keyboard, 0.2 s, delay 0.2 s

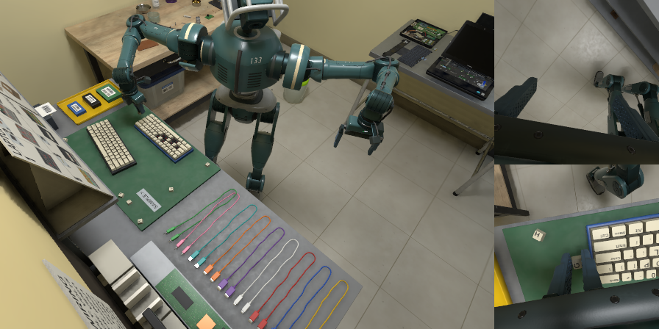R -419 956 1011, 10 99 14, 78 1 -63, 15. L 432 756 669, 0 100 0, -97 0 24, 110. Base. Camera 1825, 6 80 60, 100 -8 0

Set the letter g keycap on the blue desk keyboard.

R> d27 r4 s29 q18 x4
